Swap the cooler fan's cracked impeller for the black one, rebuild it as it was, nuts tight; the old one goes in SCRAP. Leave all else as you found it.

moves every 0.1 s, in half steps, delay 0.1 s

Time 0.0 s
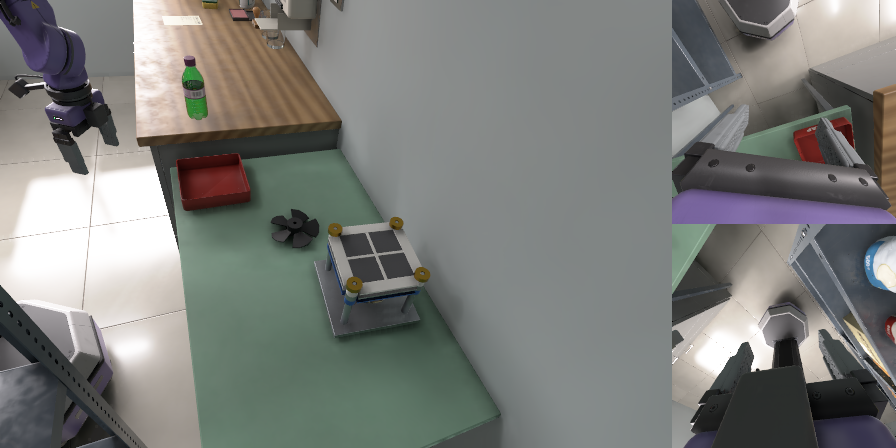C545 R374608337500600500482500402094e327525273 L390634411500600500518500598094e345510429

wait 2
R507502500501502496500
R519504501500506490500
R534506505500510480500
R550506510500514473500e501488516
R564504515503516465500e499482522
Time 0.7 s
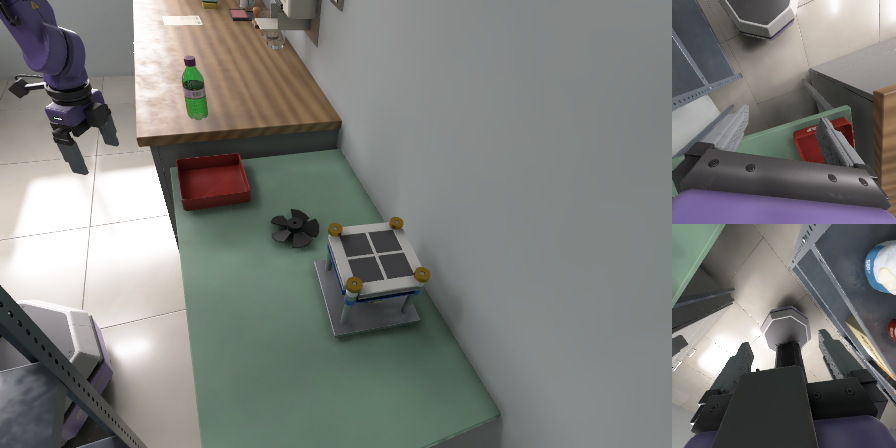C545 R376608337503600500480501402094e327525274 L390634411500600500518500598094e345510429

R575500520508520459500e498480526
R583494529514520453500e498478526
R586488538521520448500e499478529
R585482550528516449500e498476533
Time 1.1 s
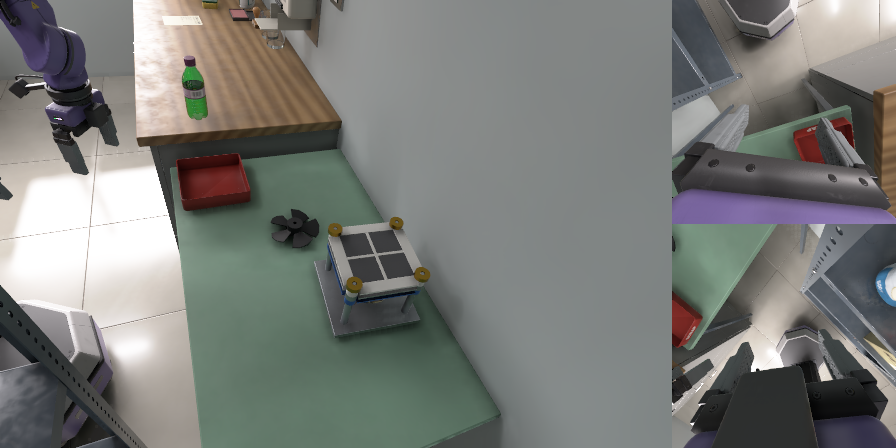C545 R386609340522597501472508404094e327523278 L390634411500600500518500598094e345510429

R578478563537512450500e497474538
R564474575543504455500e495474541
R547472584549498464500e494472542
R525474591552490474500e491472546
